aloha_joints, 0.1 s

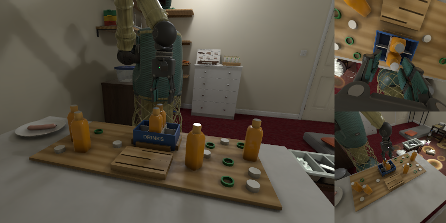R joints 144 -3 24 103 -17 -43 54, 708 9 207, 1 -1 -100, -33 -94 0, 52. Torso joints 558. Camera 1374 -22 373, -95 7 -32, 7 100 3
[2.505, -0.058, 0.414, 1.795, -0.304, -0.753, 0.935, 0.47, 0.558]

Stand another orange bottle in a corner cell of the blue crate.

[2.445, -0.083, 0.427, 1.655, -0.298, -0.831, 0.919, 0.47, 0.559]
